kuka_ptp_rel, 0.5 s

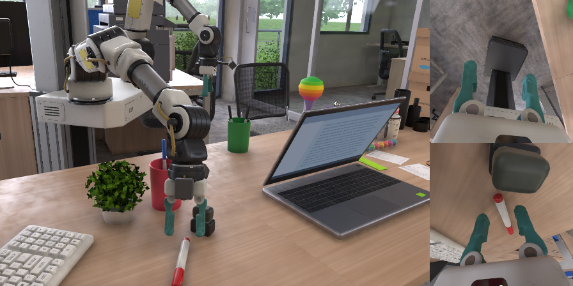R joints 52 69 21 49 -36 54 -127, 481 -614 794, 6 -27 -96, 99 16 1, 40. L joints -20 2 -9 131 0 47 11, 351 120 906, 0 0 -100, 0 -100 0, 72. Torso joints 570. Camera 651 -1212 1171, -19 93 -32, 98 21 3

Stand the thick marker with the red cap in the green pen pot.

R: PTP_REL {A1 -0.65, A2 4.17, A3 -0.43, A4 -4.02, A5 -0.03, A6 -0.54, A7 -0.72}
